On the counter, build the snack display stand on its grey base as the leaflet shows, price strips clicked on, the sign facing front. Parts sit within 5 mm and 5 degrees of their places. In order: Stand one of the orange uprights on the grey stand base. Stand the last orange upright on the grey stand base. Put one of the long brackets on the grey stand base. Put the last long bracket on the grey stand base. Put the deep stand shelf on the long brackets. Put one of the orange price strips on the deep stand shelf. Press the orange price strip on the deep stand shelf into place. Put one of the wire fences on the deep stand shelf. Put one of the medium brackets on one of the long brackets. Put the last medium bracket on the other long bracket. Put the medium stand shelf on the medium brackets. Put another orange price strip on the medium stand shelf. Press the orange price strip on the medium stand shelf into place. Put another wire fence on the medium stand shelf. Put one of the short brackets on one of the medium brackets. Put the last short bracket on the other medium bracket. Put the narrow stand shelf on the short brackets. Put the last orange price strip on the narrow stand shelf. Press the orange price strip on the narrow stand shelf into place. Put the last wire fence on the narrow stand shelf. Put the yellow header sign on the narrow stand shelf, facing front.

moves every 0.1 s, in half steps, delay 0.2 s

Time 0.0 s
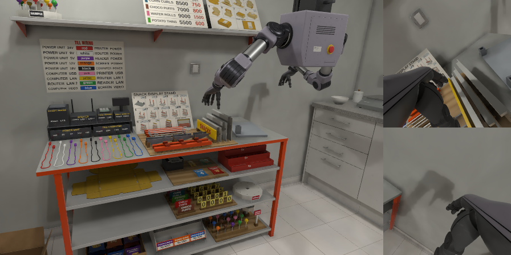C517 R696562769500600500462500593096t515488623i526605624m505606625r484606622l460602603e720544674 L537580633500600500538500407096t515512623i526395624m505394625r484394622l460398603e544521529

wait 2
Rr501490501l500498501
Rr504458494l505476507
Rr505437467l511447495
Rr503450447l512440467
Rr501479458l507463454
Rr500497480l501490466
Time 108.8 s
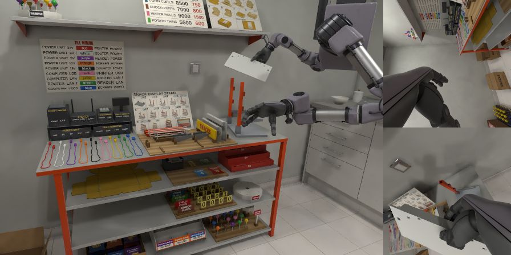C517 R604514677422539450497577564013t515532624i522561625m505561625r488543555l472540551e716513674 L566569482452551429587521456096t515512623i526395624m505394625r484394622l460398603e676540460

B488501475
hold
hold
hold
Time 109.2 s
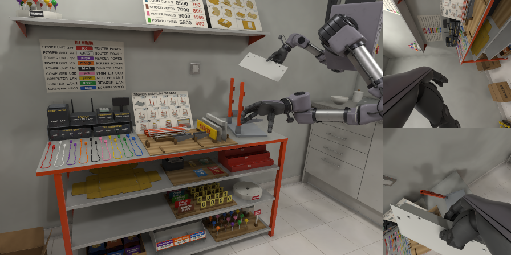C517 R628514679417539460505577564013t515532624i522561625m505561625r488543555l472540551e738513662 L566569490444551435581521446096t515512623i526395624m505394625r484394622l460398603e672540455

hold
hold
hold
R500518503494504503500
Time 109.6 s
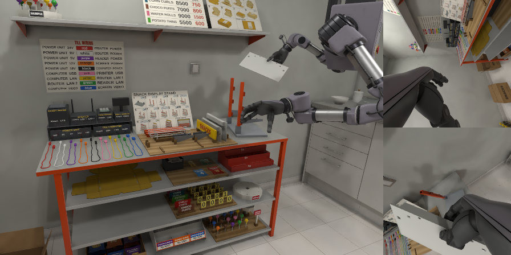C517 R627513679417539460505577564013t515532624i522561625m505561625r488543555l472540551e738513662 L565569490443551436581521446096t515512623i526395624m505394625r484394622l460398603e672540455

R499542504490510504500
R500566506486518506500
R500580508483522508500
R506594514480526508500
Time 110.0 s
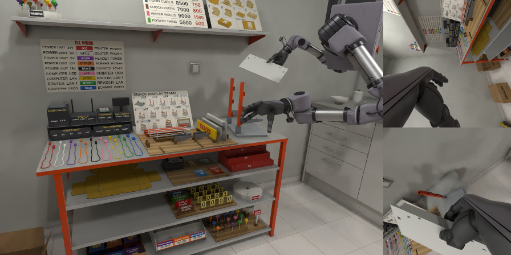C517 R628518680415536462506579561013t515532624i522561625m505561625r488543555l472540551e740514661 L566569491443551436581521446096t515512623i526395624m505394625r484394622l460398603e672540455

R511606517477530508500
R516608516479530507500
R520606517480532508500
R520606517482532507500
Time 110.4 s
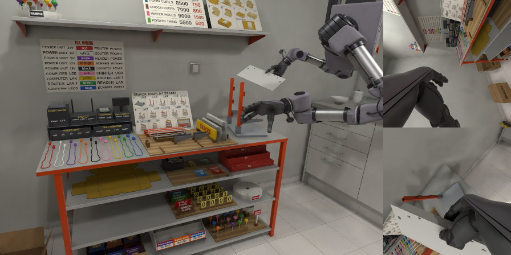C517 R628536682408527473512587548013t515532624i522561625m505561625r488543555l472540551e744524653 L566569490443551436581521446096t515512623i526395624m505394625r484394622l460398603e672540455

R520606517482532507500
R518606516480532508500
R514604514480534508500
R506602511480532508500
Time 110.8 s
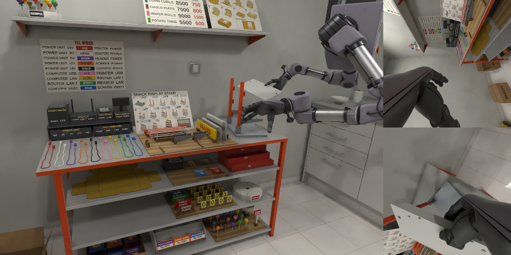C517 R632559687402520491516593532013t515532624i522561625m505561625r488543555l472540551e745537639 L566569490443551436581521446096t515512623i526395624m505394625r484394622l460398603e672540455

R493602507480530511500
R479600504479530516500
R465594499479528516500
R453576496483522514500
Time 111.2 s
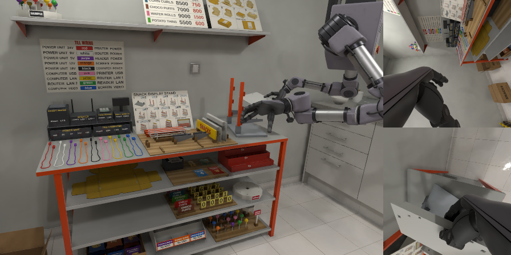C517 R633580690402514511515598515013t515532624i522561625m505561625r488543555l472540551e738549625 L566569490443551436581521446096t515512623i526395624m505394625r484394622l460398603e672540455

R448560496487516513500
R452542497492510508500
R463528497496506504500t507543476i498474488m500480490
R479512499
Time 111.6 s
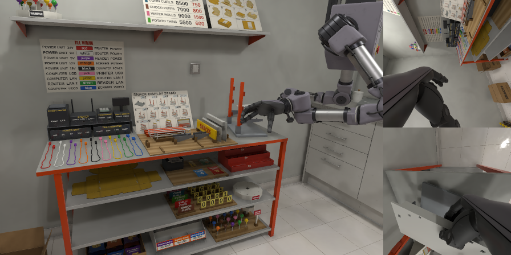C517 R625598690404506526507600500013t516533624i522561625m505561625r488543555l472540551e723558615 L565569490443551435581521446096t515512623i526395624m505394625r484394622l460398603e672540455

hold
hold
hold
R499498501500500503500
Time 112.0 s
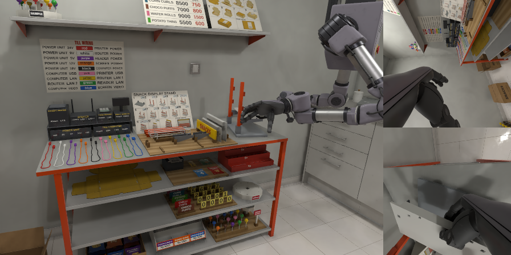C517 R620602689404505528505600498013t515533624i522561625m505561625r488543555l472540551e716560613 L565569490443551436581521446096t515512623i526395624m505394625r484394622l460398603e672540455

hold
hold
hold
hold
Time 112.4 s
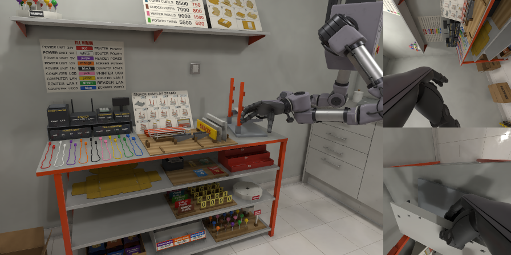C517 R620602689404505528504600498013t515533624i522561625m505561625r488543555l472540551e716560613 L565569490443551436581521446096t515512623i526395624m505394625r484394622l460398603e672540455

R493506501504498501500
R486514503506494503500
R483518503
R489514503503498503500
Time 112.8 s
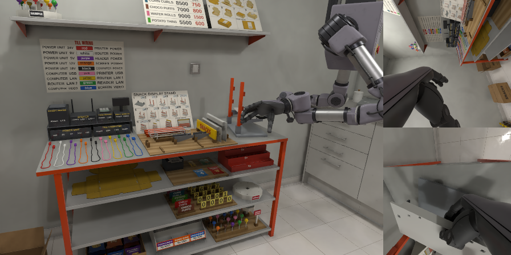C517 R619603689404504527504600500013t515533624i522561625m505561625r488543555l472540551e716560613 L566569490443551436581521446096t515512623i526395624m505394625r484394622l460398603e672540454

R494514500501498501500
R497514500
R499516501500500500500
R499516501
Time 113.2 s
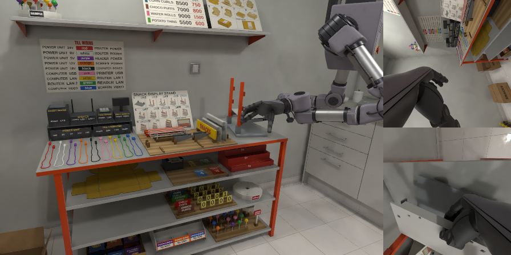C517 R617606689403503525503600501013t515533624i522561625m505561625r488543555l472540551e712561613 L566569490443551436581521446096t515512623i526395624m505394625r484394622l460398603e672540455

R500510500
R500504500
R500502500
hold
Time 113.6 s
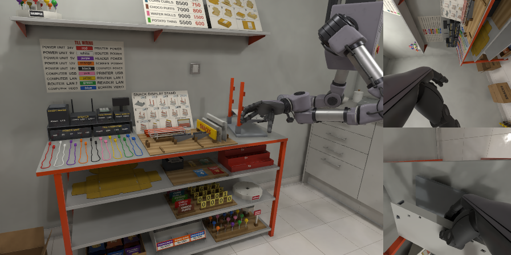C517 R617608690403502525503600501013t515533624i522561626m505561625r488543555l472540551e711561613 L565569491443551436581521446096t515512623i526395624m505394625r484394622l460398603e672540455

hold
R500498500t503524491i499486495m500490496
R500494500t500501500i500499500m500499500
R500494500t500499500i500501500m500501500
R499492501
Rt500499499i500500499m500500499
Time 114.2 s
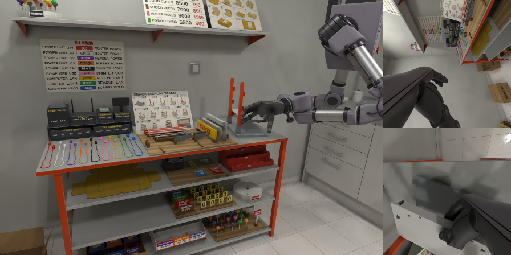C517 R617608690403503525503600501016t515531624i522562626m505562626r488543555l472540551e711561613 L565569490443551436581521446096t515512623i526395624m505394625r484394622l460398603e672540455

Rt500499500
Rt500495500i500503499m500503499
Ri500504499m500505499r500498505l500499504
Rm500504499r500499505
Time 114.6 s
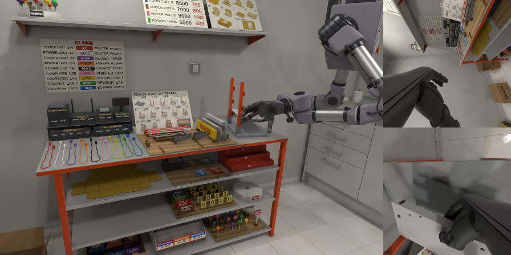C517 R617607690403503525503600501020t515530624i522565626m505565626r488543555l472540551e712561613 L565569490443551436581521446096t515512623i526395624m505394625r484394622l460398603e672540455

Rm500503500r500499505l500499504
Rm500500501r500499505l500499504
Ri500499501m500498501r500499505l500499504
R501502499r500499504l500499503
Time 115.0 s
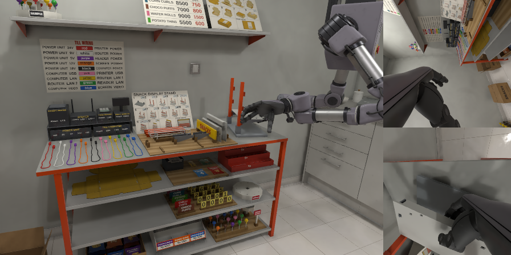C517 R617607690403503525503600501029t515526624i522569625m505570625r488542561l473539555e711561614 L565569491443551436581521446096t515512623i526395624m505394625r484394622l460398603e672540455

R501504499l500499502
Ri500499500
hold
hold
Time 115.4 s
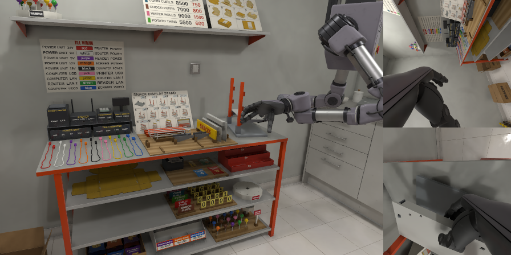C517 R617608690403503525503600501027t515526624i522568626m505568626r489540566l473538559e712561613 L565569491443551436581521446096t515512623i526395624m505394625r484394622l460398603e672540455

R517498494
R534498489
R548498486500500497500
R551494489501498496500
R550482496504490493500
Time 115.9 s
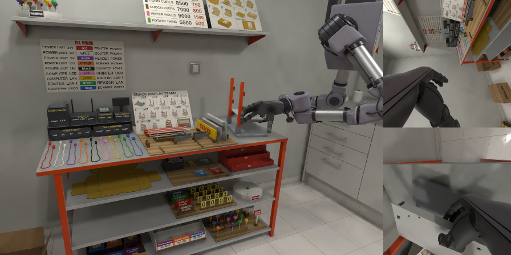C517 R620607689403503525503600501027t515526624i522568626m505568626r489540566l473538559e715560613 L565569491443551436581521446096t515512623i526395624m505394625r484394622l460398603e672540455

R548468503507482487500
R544454507510478482500
R538450507510476479500
R533448504509474477500
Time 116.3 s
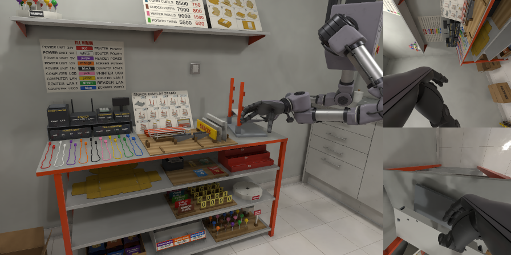C517 R631604687402508519509599504027t515526624i522568626m505568626r489540566l473538559e727557615 L565569490443551436581521446096t515512623i526395624m505394625r484394622l460398603e672540454

R530442504507472476500i500498500m500498500
R524442504507474476500
R523440503507474476500t500505500i500495499m500496499r500500499l500500499
R523438500507476476500t500500501i500499500m500499500r500500501l500500501
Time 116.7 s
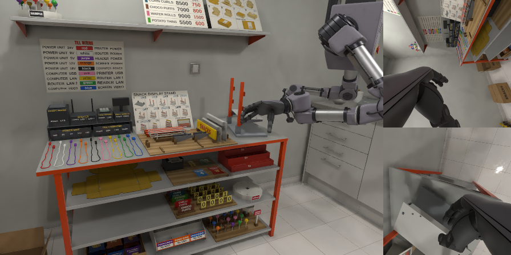C517 R638594688403523503523596514027t515526624i522567626m505567626r489540566l473538559e737550624 L565569491443552436581521446096t515512623i526395624m505394625r484394622l460398603e672540454

R524438501507476476500r500500501l500500501
R523436503509478475500t500499500i500502500m500501500
R523436503507478473500t500501500m500501500
R520442503506482477500l500500499
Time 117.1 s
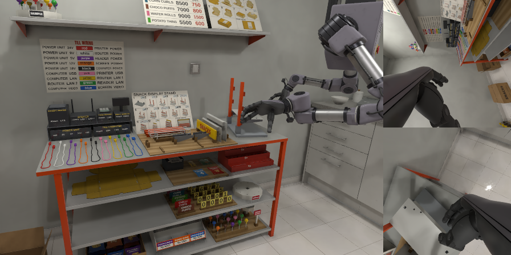C517 R643582687409540488537590524023t515527625i522565626m505565625r489540566l473538560e743541635 L565569490443551436581521446096t515512623i526395624m505394625r484394622l460398603e672540454

R518450501506486480500
R516458501504490484500
R510468501503492489500
R507484501501494493500
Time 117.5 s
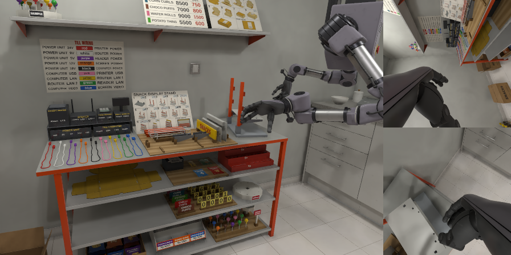C517 R648570687420556480548581534023t515528625i522566625m505566625r489540566l473538559e745532644 L565569491443551436581521446096t515512623i526395624m505394625r484394622l460398603e672540454

hold
R500498500
hold
hold
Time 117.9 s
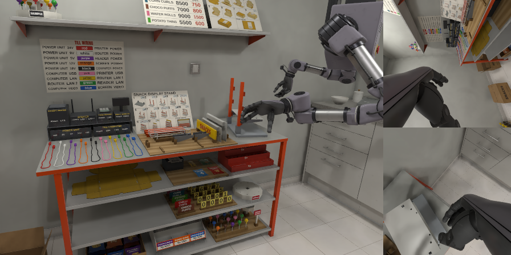C517 R650566688424561478551577538023t515528625i522566625m505566625r489540566l473538559e745529647 L565569491443551436581521446096t515512623i526395624m505394625r484394622l460398603e672540454

hold
hold
R499500501
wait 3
B502500503
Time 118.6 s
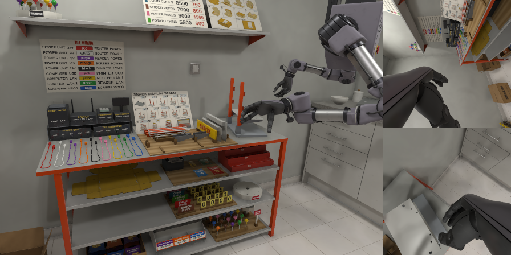C517 R650566688424561477551577538023t515528625i522566625m505566625r489540566l473538559e745529647 L565569491443551436581521446096t515512623i526395624m505394625r484394622l460398603e672540455

B509501511
B519502522
R496498501 B529503534
B537504545
B545505555
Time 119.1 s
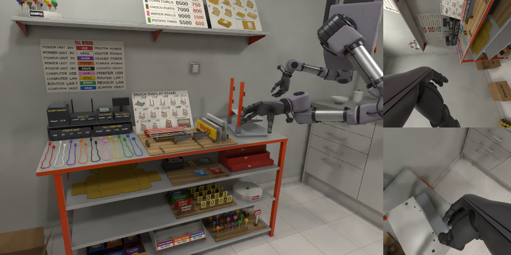C517 R643566688425561475550577539023t515528625i522566625m505566625r489540566l473538559e738529651 L565569489445551434583521448096t515512623i526395624m505394625r484394622l460398603e671540456

B553506565
B559508572
B563509576
B564509578
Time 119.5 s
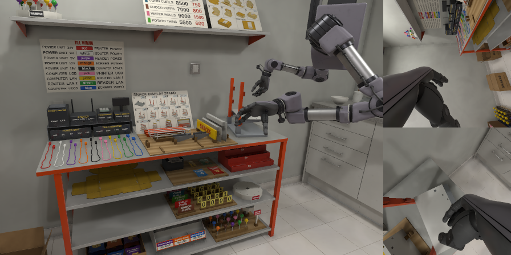C517 R605566690429561464543577546023t515528625i522566625m505566625r489540566l473538559e705529668 L558569481456552426590521461096t515512623i526395624m505394625r484394622l460398603e669540465

B565509579
B565509580
B565509580
B561508575
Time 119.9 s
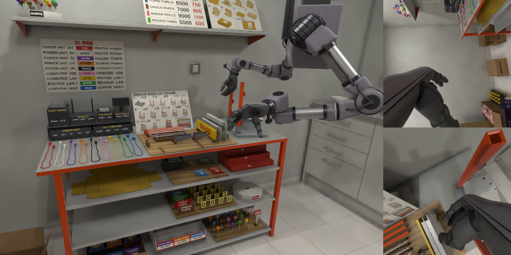C517 R549566683439561449532577555023t515528625i522566625m505566625r489540566l473538559e652530683 L550569468473552419596521482096t515512623i526395624m505394625r484394622l460398603e662540477

B556507568
B550507562
B543506553
B534504541
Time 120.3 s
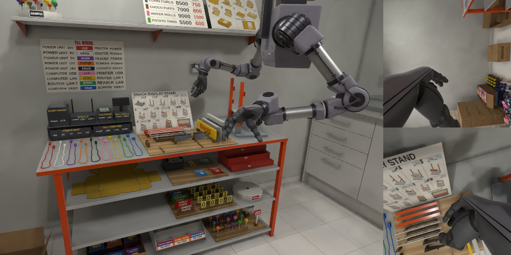C517 R498566663452561437519577560023t515528625i522566625m505566625r489540566l473538559e598530686 L546569454492552415598521504096t515512623i526395624m505394625r484394622l460398603e653540487

B525502531
B515501520
hold
hold
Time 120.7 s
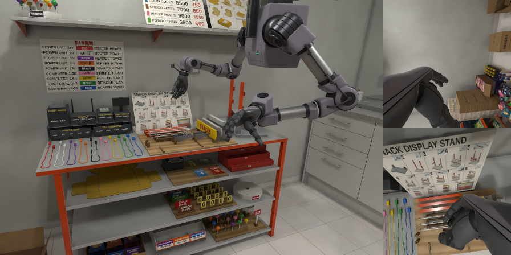C517 R470566646460561431511577562023t515528625i522566625m505566625r489540566l473538559e567530682 L545569445503551414596521516096t515512623i526395624m505394625r484394622l460398603e647540492

hold
hold
hold
hold
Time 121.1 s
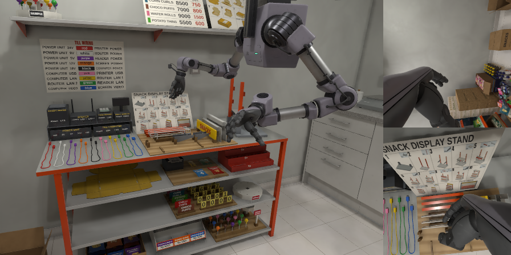C517 R468566644461561431510577562023t515528625i522566625m505566625r489540566l473538559e564529681 L546569444505551414596521518096t515512623i526395624m505394625r484394622l460398603e647540493

R499500501
R491504514506498500500
R483510528513494499500
R476524541518490499500
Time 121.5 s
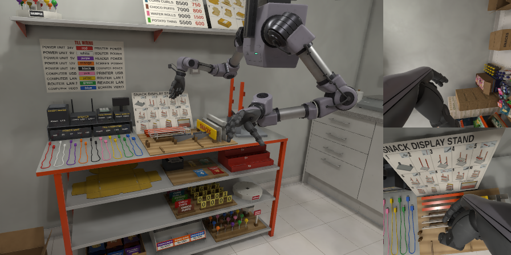C517 R468566644461561431510577563023t515528625i522566625m505566625r489540566l473538559e564529681 L545569444505551414596521518096t515512623i526395624m505394625r484394622l460398603e647540493

R469536548521488499500
R466556551527486499500
R466570548531484497500
R474580537533484496500
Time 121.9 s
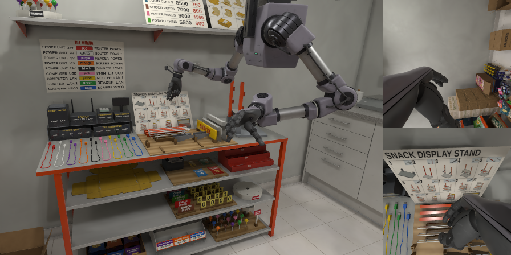C517 R462572654467570437505568573023t515528625i522566625m505566625r489540566l473538559e559536675 L545569444505551414596521518096t515512623i526395624m505394625r484394622l460398603e647540493

R482578530534484494500
R486576523535484496500
R489568514534486494500
R493562510534486494500
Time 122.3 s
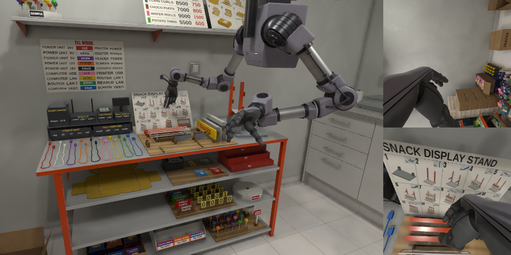C517 R457588662477584451497550586023t515528625i522566625m505566625r489540566l473538559e552548658 L545569444505551414596521518096t515512623i526395624m505394625r484394622l460398603e647540493

R494558506534486494500
R496550504534486494500
R496546499534484494500
R496538496533482493500
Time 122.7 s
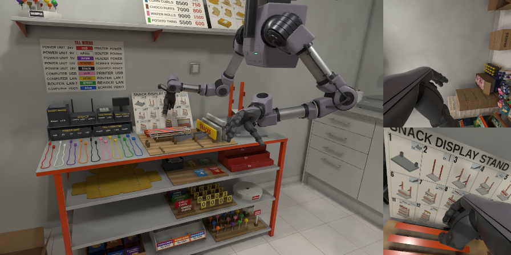C517 R456601665484594469489529595023t515528625i522566625m505566625r489540566l473538559e549554645 L545569444505551414596521518096t515512623i526395624m505394625r484394622l460398603e647540493

R494536492531482492500
R492532489530480493500
R492528486528480494500
R494526486525482494500
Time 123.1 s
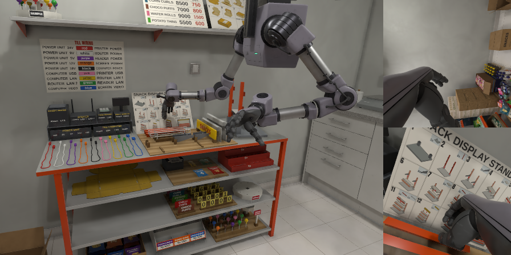C517 R455609665492599489477509597023t515528625i522566625m505566625r489540566l473538559e547556634 L545569444505551414596521518096t515512623i526395624m505394625r484394622l460398603e647540493

R493522484520486497500
R493522487516488499500
R494520492511490497500
R499514496
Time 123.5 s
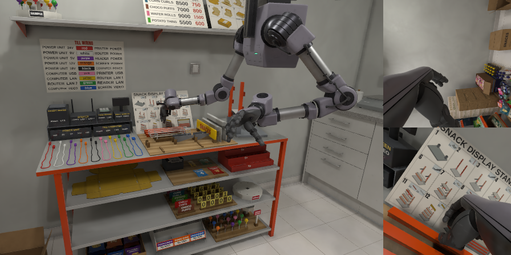C517 R454615662496600505465494594023t515528625i522566625m505566625r489540566l473538559e546558627 L545569444505551414596521518096t515512623i526395624m505394625r484394622l460398603e647540493

hold
hold
hold
hold
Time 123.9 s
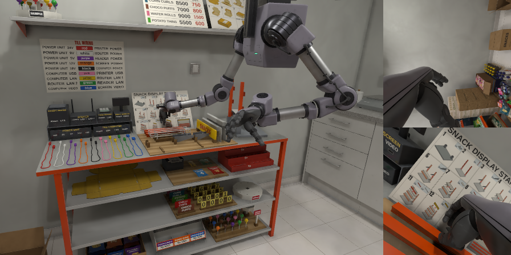C517 R453617661497600509462491592023t515528625i522566625m505566625r489540566l473538559e545558625 L545569444505551414596521518096t515512623i526395624m505394625r484394622l460398603e647540493

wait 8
R501498501
hold
R501500501
hold
hold
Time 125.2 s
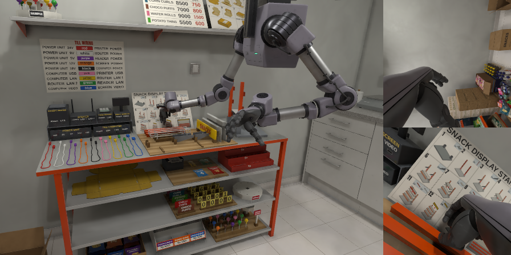C517 R454617662497600509462491592023t515528625i522566625m505566625r489540566l473538559e545558625 L545569444505551414596521518096t515512623i526395624m505394625r484394622l460398603e647540493

R500514500501500501500
R500526500
R500534500501500501500
R500534500
R500534500
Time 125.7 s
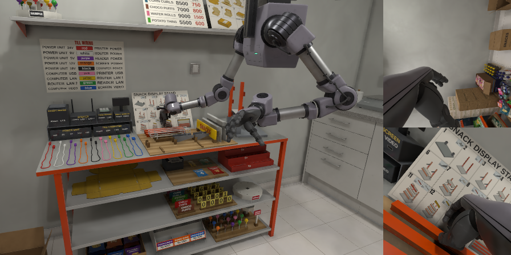C517 R454620662496599509462490592023t515528625i522566625m505566625r489540566l473538559e545558624 L545569444505551414596521518096t515512623i526395624m505394625r484394622l460398603e647540493

R500528500
R499516499
hold
Rt500498500
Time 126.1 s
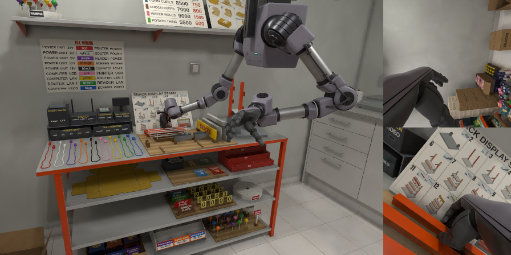C517 R454626662496599510462490592022t515529624i522566625m505566625r489540566l473538559e543557623 L545569444505551414596521518096t515512623i526395624m505394625r484394622l460398603e647540493

R501502499t500501500i500498500m500498500
Rt500504500i500495500m500495500
Rm500495500
Rt500504500i500495500m500495500
Rt500501500i500499500m500498499
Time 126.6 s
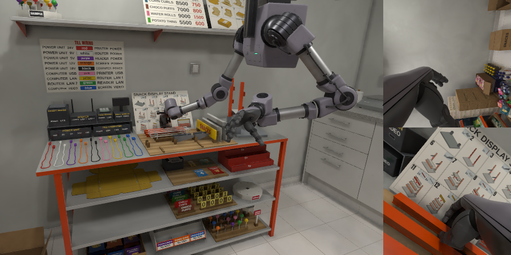C517 R454627662496599509462490592018t515531624i522564625m505564625r489540566l473538559e542557623 L545569444505551414596521518096t515512623i526395624m505394625r484394622l460398603e647540493

Rt501505498i500497499m500497498r500500498l500500499
Rt501508497i500496498m500496497r500500497l500500497
Rm500496498r500500497
Ri500495499m500495499r500500497l500500498
Rr500500497l500500498
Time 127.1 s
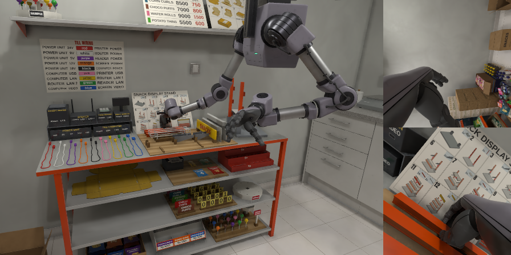C517 R454627662496599510462490592014t515533624i522562625m505562625r489540565l473538558e542557623 L545569444505551414596521518096t515512623i526395624m505394625r484394622l460398603e647540493

Rr500500497l500500498
R500498500r500500497l500500498
R500484500
R500468500r500501497l500501498
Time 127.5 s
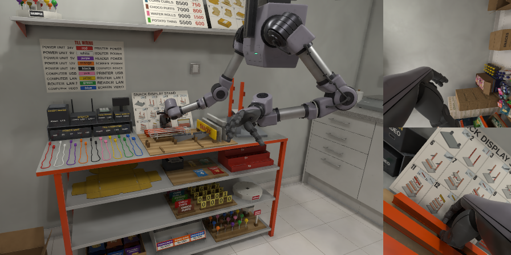C517 R454627662496599510462490592013t515533624i522561626m505561626r489540561l473538555e542557623 L545569444505551414596521518096t515512623i526395624m505394625r484394622l460398603e647540493

R500458500
R501454501
R507444504496498499500t500508498r500501499l500501499
R511432509489498497500
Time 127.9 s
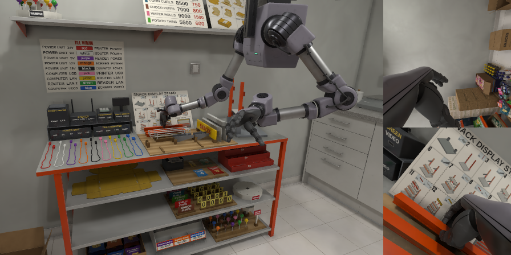C517 R454621662496599509462490592013t515533624i522561625m505561626r488541557l473538553e544558624 L545569444505551414596521518096t515512623i526395624m505394625r484394622l460398603e647540493

R513418510482492496500
R513406507475484494500t501508498r500501499l500501499
R507400499472476497500
R501402490473472499500
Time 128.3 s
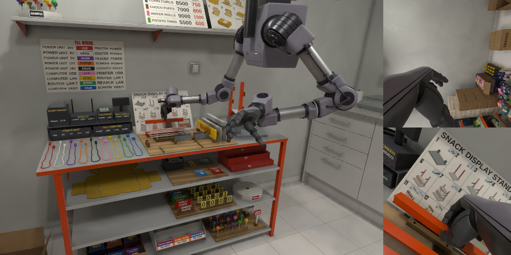C517 R456608663497600502460497592013t515533624i522561625m505561626r488542557l472539552e549558630 L545569444505551414596521518096t515512623i526395624m505394625r484394622l460398603e647540493

R499402482477468500500
R497402477480466500500
R499402473483464503500
R499398470487462504500
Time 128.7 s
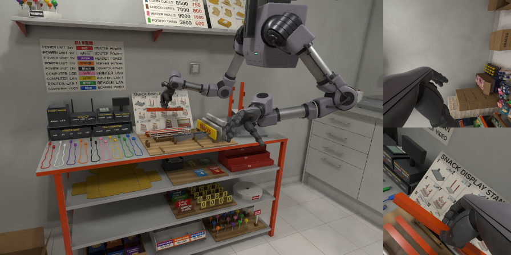C517 R457587660499599484443513581013t515533624i522561625m505561626r488543556l472540551e552555644 L545569444505551414596521518096t515512623i526395624m505394625r484394622l460398603e647540493

R503400466490462504500
R506398463492462506500
R513398462494460506500
R518402462499460504500
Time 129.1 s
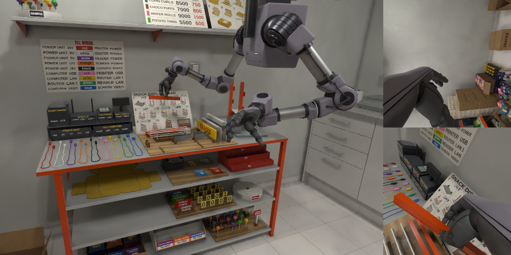C517 R457567654503597476424517562013t515533624i522561625m505561626r488543556l472540551e551549656 L545569444505551414596521518096t515512623i526395624m505394625r484394622l460398603e647540493

R523400460501460504500
R526404460503464503500
R528414466504466504500
R528428469506470503500
